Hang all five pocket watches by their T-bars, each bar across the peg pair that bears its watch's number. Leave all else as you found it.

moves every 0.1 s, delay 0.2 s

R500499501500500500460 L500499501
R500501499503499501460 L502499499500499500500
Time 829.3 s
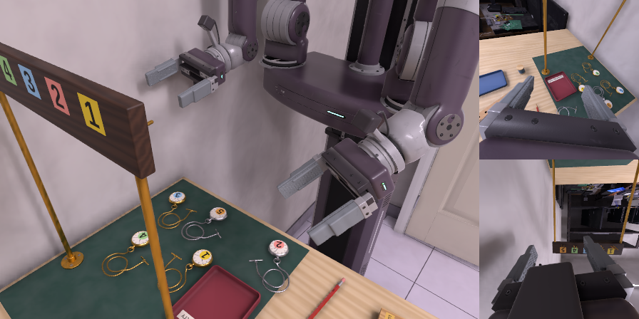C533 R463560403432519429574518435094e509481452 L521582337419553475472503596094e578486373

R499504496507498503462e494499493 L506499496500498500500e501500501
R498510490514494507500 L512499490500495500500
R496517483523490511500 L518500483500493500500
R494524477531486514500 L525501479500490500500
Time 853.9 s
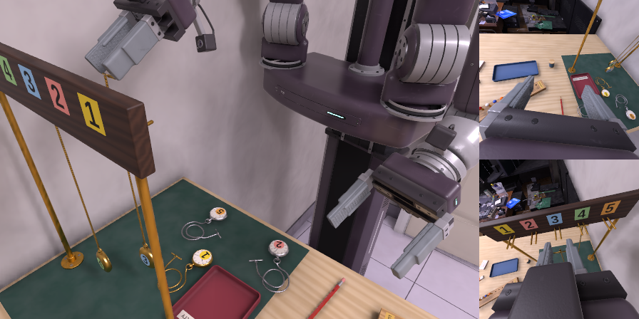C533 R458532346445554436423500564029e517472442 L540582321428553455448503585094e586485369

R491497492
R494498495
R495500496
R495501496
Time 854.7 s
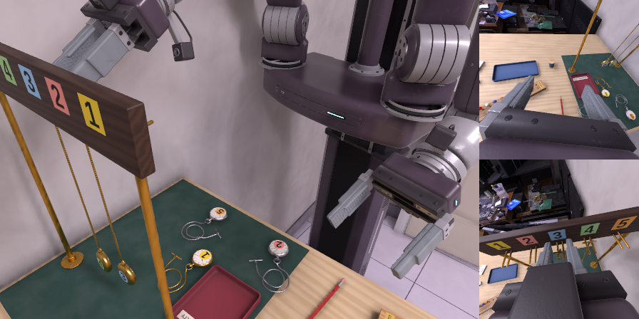C533 R451533338446553435423500564029e511476434 L540582321428553455448503585094e586485369

hold
hold
hold
hold
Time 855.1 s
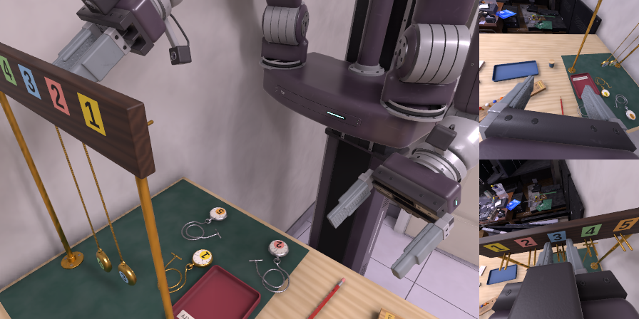C533 R451533337446553435423500564029e510477433 L540582321428553455448503585094e586485369

hold
hold
hold
hold
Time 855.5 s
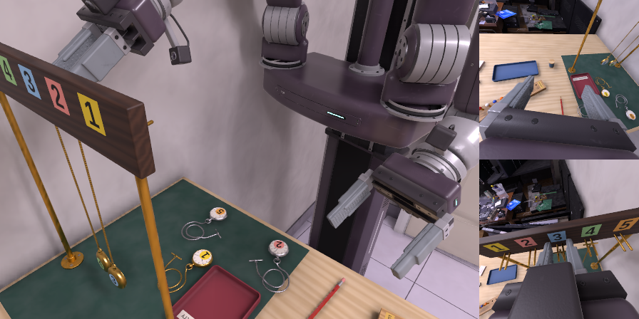C533 R451533337446553435423500564029e510477433 L540582321428553455448503585094e586485369

hold
hold
hold
hold
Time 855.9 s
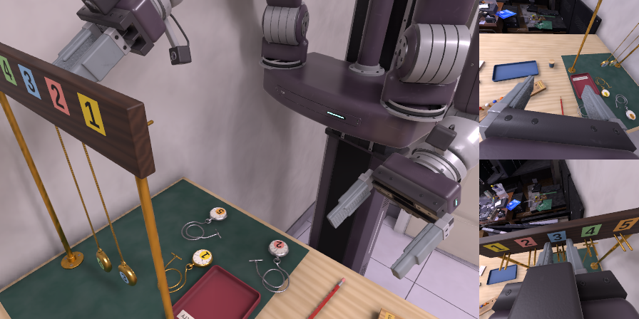C533 R451533337446553435423500564029e510477433 L540582321428553455448503585094e586485369

hold
hold
hold
hold
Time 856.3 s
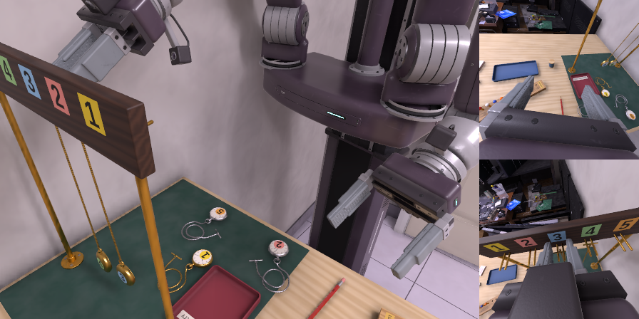C533 R451533337446553435423500564029e510477433 L540582321428553455448503585094e586485369

hold
hold
hold
hold
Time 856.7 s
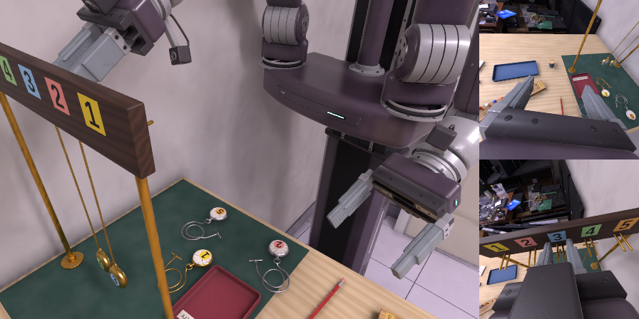C533 R451533337446553435423500564029e510477433 L540582321428553455448503585094e586485369

hold
R500500501500500500509
hold
hold
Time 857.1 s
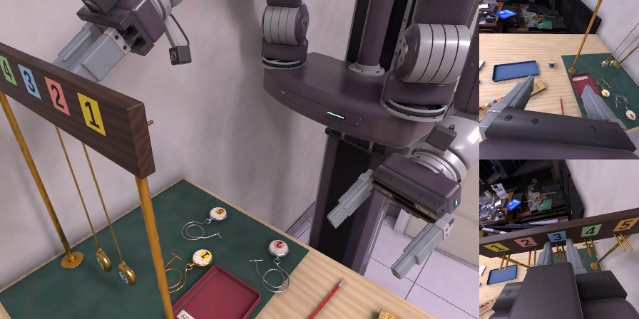C533 R451533337446553435423500564029e510477433 L540582321428553455448503585094e586485369

hold
hold
hold
hold
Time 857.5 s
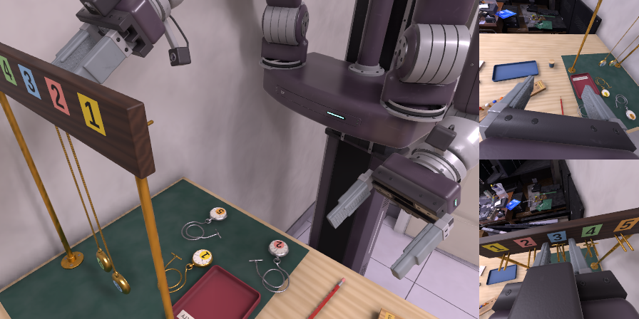C533 R451534336446553435423500564038e510477432 L540582321428553455448503585094e586485369

hold
hold
hold
hold
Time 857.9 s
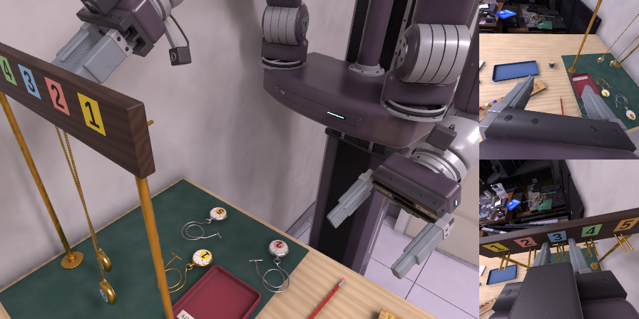C533 R451533337446553435423500564038e510477432 L540582321428553455448503585094e586485369

hold
hold
hold
hold
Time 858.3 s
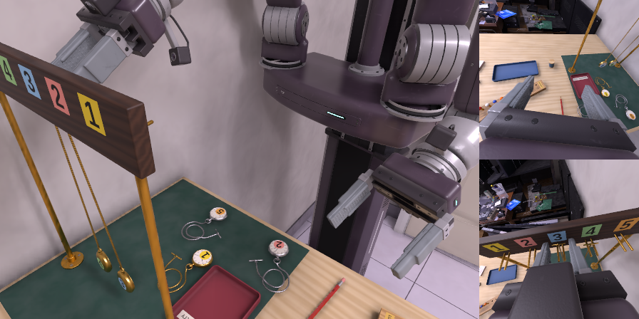C533 R451533337446553435423500564038e510477432 L540582321428553455448503585094e586485369

hold
hold
hold
hold
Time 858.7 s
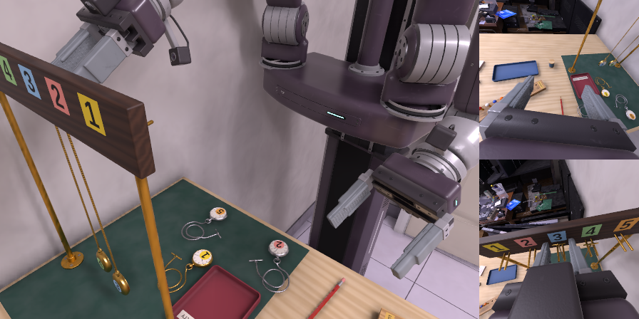C533 R451533337446553435423500564038e510477432 L540582321428553455448503585094e586485369

hold
hold
hold
hold
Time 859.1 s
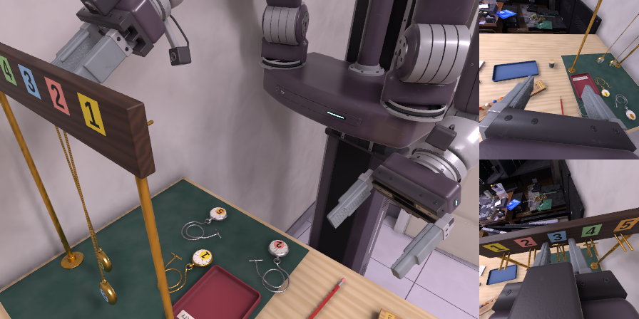C533 R451533337446553435423500564038e510477432 L540582321428553455448503585094e586485369

hold
hold
hold
hold
